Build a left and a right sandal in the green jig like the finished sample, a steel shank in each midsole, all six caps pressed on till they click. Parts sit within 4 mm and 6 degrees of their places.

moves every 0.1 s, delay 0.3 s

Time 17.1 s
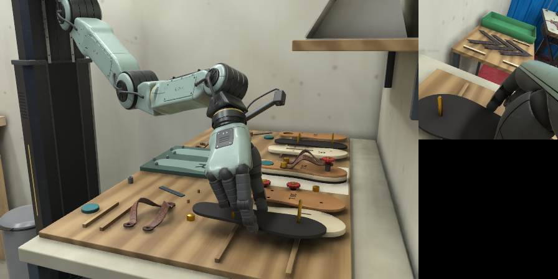C515 R525572397532594488465500406035t519519648i519593650m508554578r486551569e457532498

R487498540
R486498544
R485499547
R485499548
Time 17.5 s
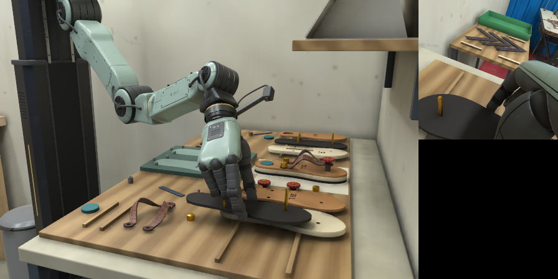C515 R520572412533594487465499406035t519519648i519592650m508554578r486551569e452547509

R484499549
R485499549
R485499548
R484500549
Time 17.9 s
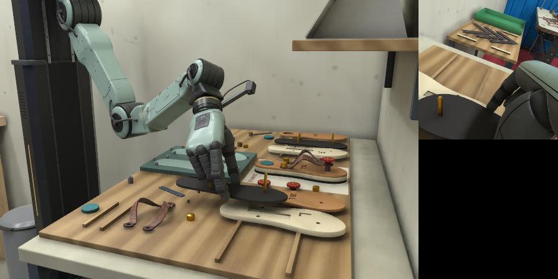C515 R514571431533594487465499406035t519519648i519592650m508554578r486551569e445559522

R484500549
R485500549
R485500549
R484501548
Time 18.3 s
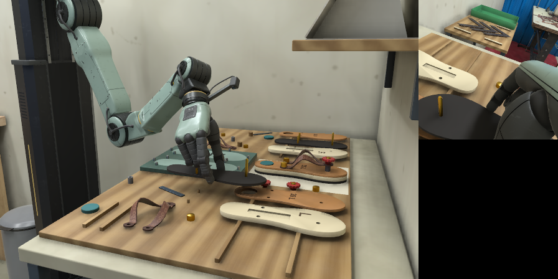C515 R505571455533594487465499406035t519519648i519592650m508554578r486551569e437568535

R485501546
R487501541
R490502532
R493504523
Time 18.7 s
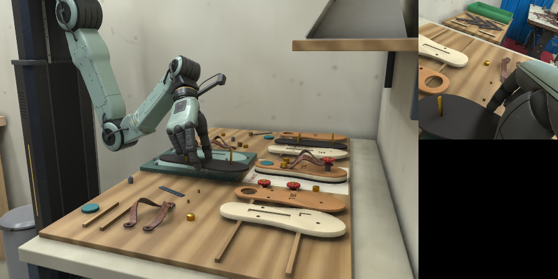C515 R498571476533594487465499406035t519519648i519592650m508554578r486551569e429573547

R495503513
R499501505
R500500501
R500500500501500500500
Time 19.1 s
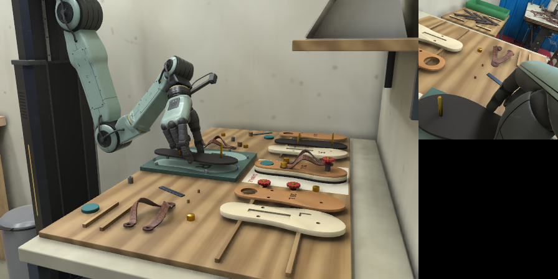C515 R495572486532594487465499406035t519519648i519592650m508554578r486551569e424576552

hold
hold
R500500500499500499500
R500501501497500498500
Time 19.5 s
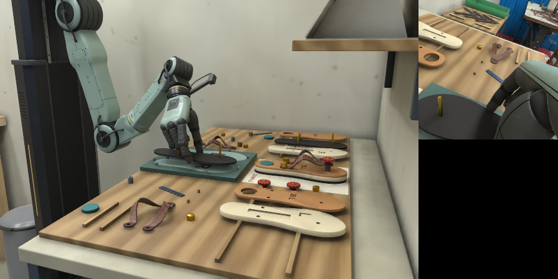C515 R495572487532594488465500406035t519519648i519592650m508554578r486551569e424576552

R500503501497500497500
R500504500
R500505500499500499500
R500507500
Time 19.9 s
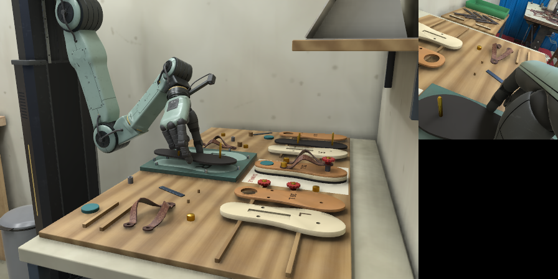C515 R495573487534593486465498406035t519519648i519592650m508554578r486551569e421576553

R500506500
R500503500t501505500
R500502500t500502500i500497500
Rt499500500i500501500
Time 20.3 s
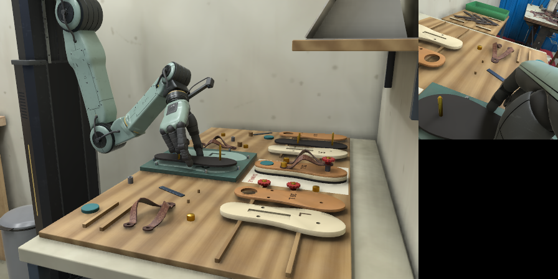C515 R495575487536592485465498406035t519519648i519592650m508554578r486551569e419577554

Rt500499500
hold
Rt500498500i500501500
Rt499497500
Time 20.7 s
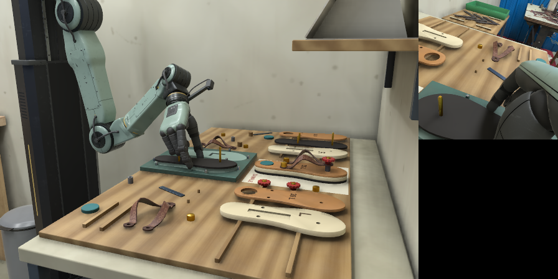C515 R495576487536592485465498406036t519519648i519594650m508554578r486551569e419577555

Rt499493500i500505500m500500501r500500501
Rt499491500i500506500m500499506r500498505
Rt500491500i501505500m500499509r500499506
Rt500493500i501502500m500499508r500499507
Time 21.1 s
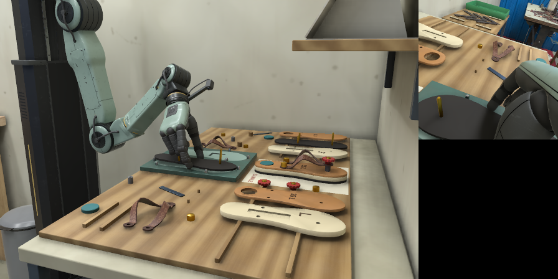C515 R495576487536592485465498406039t520517648i519596650m508554578r486551569e419577555

Rm500500505r500499506
Rm500500503
Rt499499500
Rt499500500r500500501
